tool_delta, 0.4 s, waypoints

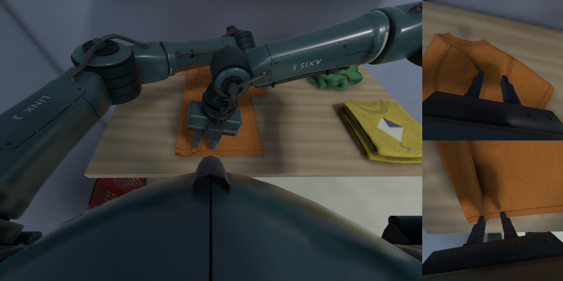R -16 359 243, -22 97 0, 97 22 1, 33. L 70 361 552, -3 77 64, 100 5 -1, 37. Base. Head 0 55. Camera 1181, 0 82 57, 100 0 0

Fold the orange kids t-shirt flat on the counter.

R498488479494500500500 L524474487499500500500 B500500500 E501498
